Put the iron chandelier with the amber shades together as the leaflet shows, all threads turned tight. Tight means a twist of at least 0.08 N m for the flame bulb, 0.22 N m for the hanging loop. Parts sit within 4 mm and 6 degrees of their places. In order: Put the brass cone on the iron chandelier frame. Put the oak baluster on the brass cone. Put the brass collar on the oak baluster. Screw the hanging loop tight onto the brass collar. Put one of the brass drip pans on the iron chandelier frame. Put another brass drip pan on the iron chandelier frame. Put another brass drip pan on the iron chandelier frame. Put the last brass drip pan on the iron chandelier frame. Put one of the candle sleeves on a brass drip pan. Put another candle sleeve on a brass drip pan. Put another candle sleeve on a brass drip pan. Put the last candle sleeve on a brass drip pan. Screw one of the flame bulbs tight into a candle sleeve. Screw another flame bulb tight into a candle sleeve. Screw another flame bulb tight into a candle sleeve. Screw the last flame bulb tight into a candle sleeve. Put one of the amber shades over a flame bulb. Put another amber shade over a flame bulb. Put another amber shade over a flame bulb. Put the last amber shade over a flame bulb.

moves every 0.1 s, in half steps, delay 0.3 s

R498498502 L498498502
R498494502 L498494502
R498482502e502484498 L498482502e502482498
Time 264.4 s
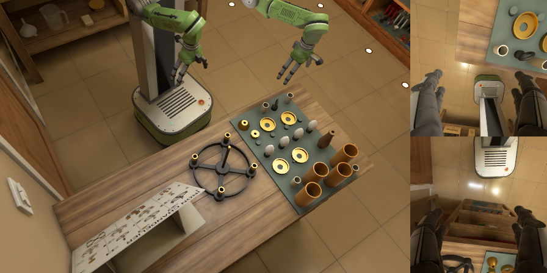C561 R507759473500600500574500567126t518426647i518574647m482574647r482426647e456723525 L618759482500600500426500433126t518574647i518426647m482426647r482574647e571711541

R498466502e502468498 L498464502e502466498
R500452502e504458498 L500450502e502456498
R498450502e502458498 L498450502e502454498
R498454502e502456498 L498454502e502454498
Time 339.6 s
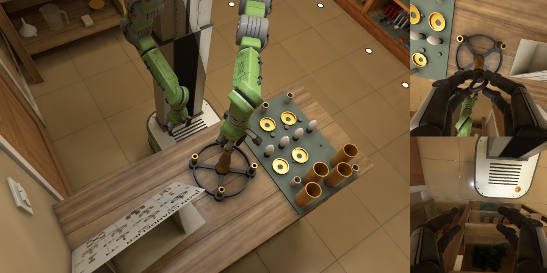C561 R496830448500600500580500560070t518457647i518543647m482543647r482457647e454726498 L542732379500600500423500436015t519516647i518485647m482482647r482515647e554682454

L500498504500602502500m500503499e500498502
L500498504500578502500t500498500
L500498504500538500500m500504499
L502496504498488500500t500505500i500494500m500497499r500506500
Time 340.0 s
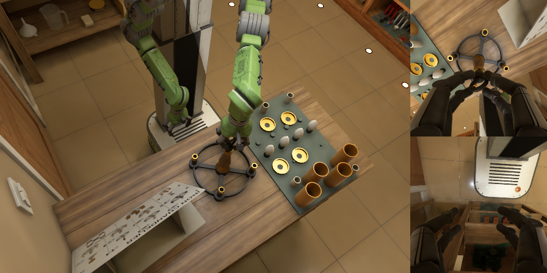C561 R496830448500600500580500560070t518457647i518543647m482543647r482457647e454726498 L543732379501600501400501506015t518516647i518485647m482483647r482515647e554679454

L502496504498438500500t500512499i500488500m500490499r500512500
L502498502500408500500t500515499i500488500m500487499
L500500502500398500500t500509500i500492500m500491500
L500500502500398500500t500502500
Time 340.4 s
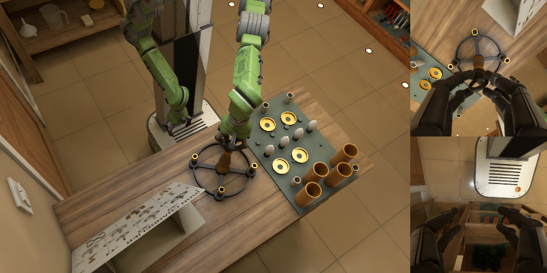C561 R496830449500600500580500560070t518457647i518543647m482543647r482457647e453727498 L542731379500600500402500520020t518518647i518483647m482483646r482518647e554679455

L500500504500398500500t500498500
L500496504500398500500t500498500r500501500
L502498504500398500500
L502498504500398500500
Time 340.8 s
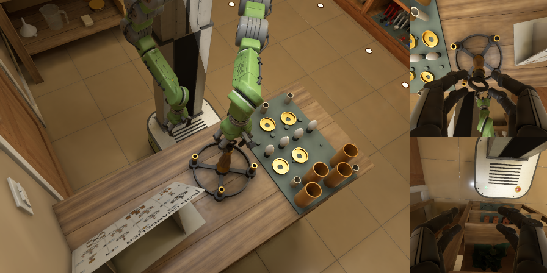C561 R496830448500600500580500560070t518457647i518543647m482543647r482457647e454727498 L542732379500600500415500448040t518529646i518473647m482473646r482527647e554683454

L500500504500400500500
L500500502500400500500
L500498502500400500500
L502498502500398500500
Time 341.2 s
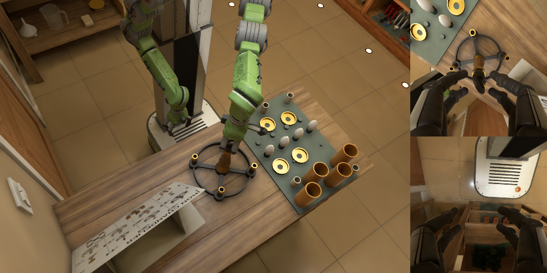C561 R496830449500600500580500560070t518457647i518543647m482543647r482457647e453727498 L543731379500600500475500403039t518527646i518472647m482473646r482527647e554687453

L500498504500398500500
L500498504500400500500
L500498504500400500500
L502498504500398500500e500500498
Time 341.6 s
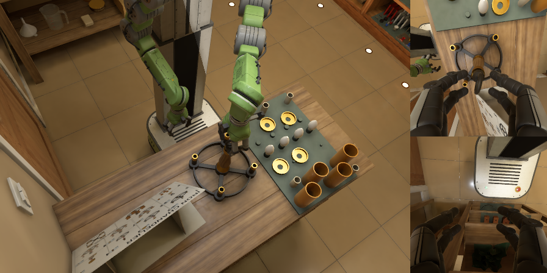C561 R496830448500600500580500560070t518457647i518543647m482543647r482457647e454727498 L543732379500600500548500412039t518527646i518472647m482473646r482528647e554690452

L502498504500398500500
Re502500498 L502500504500422500500t500495500i500506500m500505501r500494500e500496500
L500502502500464500500t500489500i500512500m500510501r500489500
L500498502t500489500m500511500r500488500
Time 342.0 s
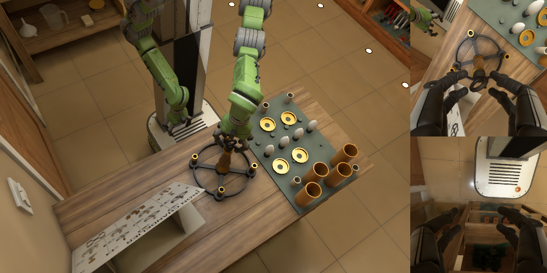C561 R496830448500600500580500560070t518457647i518543647m482543647r482457647e454726498 L543731379500600500595500470039t518527646i518472647m482473646r482528647e554693452

Lt500496499i500507498m500506498r500493498
Lt500488495i500519492m500519492r500481492
Lt500499499i500503499m500502499r500498499
Lt500492498i500511497m500511497r500490497
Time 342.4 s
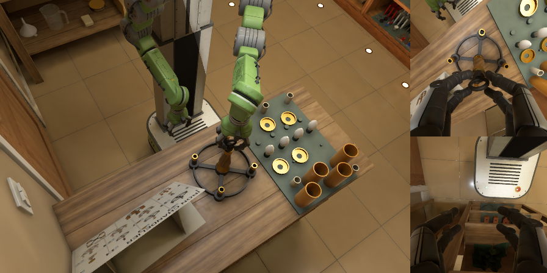C561 R496830448500600500580500560070t518457647i518543647m482543647r482457647e454726498 L543732379500600500600500495018t518517646i518483647m482482647r482517647e554692452

L500498504500508500500t500504503i500492504m500494504r500507504
L500498504500542500500t500499500i500503500m500503500r500497500
L500498502500580500500t500504502i500492503m500493503r500507503
L502498502500598500500
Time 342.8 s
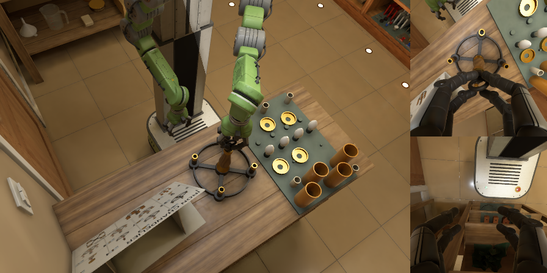C561 R496830448500600500580500560070t518457647i518543647m482543647r482457647e454726498 L543732379500600500600500494005t518512644i518491644m482490644r482509644e554692452

L502498504500602500500t500503502
L500500504500604500500m500496502
L500500504500604500500t500502501m500496501
L500498504500602500500
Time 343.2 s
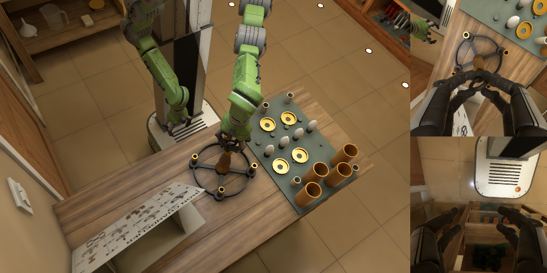C561 R496830448500600500580500560070t518457647i518543647m482543647r482457647e454726498 L543731379500600500585500448010t518513646i518487646m482488646r482512646e554690452

L500498504500602500500m500497501
L500498504500602500500t500501500
L500498502500602502500
L500498502500602502500m500501500
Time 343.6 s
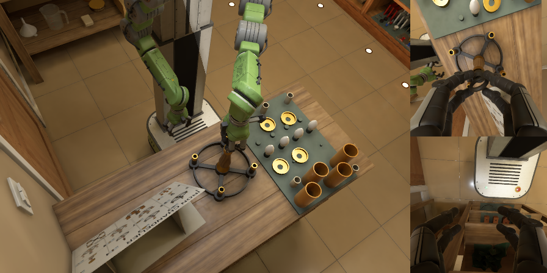C561 R496830448500600500580500560070t518457647i518543647m482543647r482457647e454726498 L542732379500600501515501401014t519515647i518485647m482484647r482515646e554687453

L500498502498604500500
L500500504498604500500
L500498504500602500500m500502499
L500498504500602500500t499500500
